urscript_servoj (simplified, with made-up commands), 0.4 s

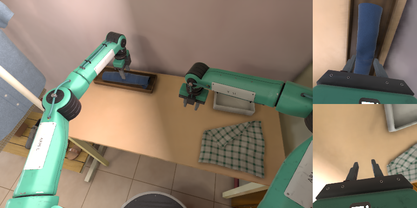R joints 113 37 -116 101 -75 75 -102, 595 -181 86, 1 0 -100, -34 -94 0, 41. L joints 92 9 -92 33 92 -91 102, 820 167 66, 0 0 -100, 98 -20 0, 56. Torso joints 483. Base. Camera 173 -84 751, 54 8 -84, 6 -100 -6
right: servoj([1.9693, 0.6389, -2.0211, 1.7553, -1.3004, 1.3155, -1.7801])
right: rq_move(161)
left: servoj([1.5993, 0.1651, -1.5982, 0.5716, 1.6045, -1.5808, 1.7750])
left: rq_move(126)
set_torso([0.483])
set_base([0.000, 0.000, 0.0000])

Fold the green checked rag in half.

right: servoj([1.9768, 0.6243, -2.0238, 1.7613, -1.2909, 1.3116, -1.6228])
left: servoj([1.6301, 0.2991, -1.5782, 0.8980, 1.6037, -1.6123, 1.5853])
left: rq_move(133)
set_base([0.000, 0.000, -0.0002])
